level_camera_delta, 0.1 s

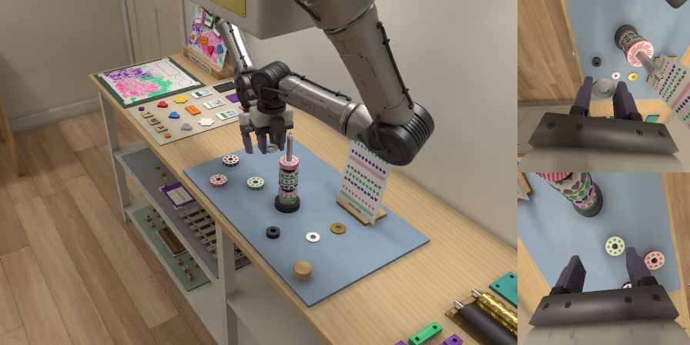R 7 800 1248, 16 91 -38, -93 0 -37, 66. L 29 689 1082, 0 100 0, 94 0 34, 35. Camera 1737, 0 58 81, 100 0 0

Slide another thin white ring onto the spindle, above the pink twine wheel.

R467524535516500507500 L518483520500501500498
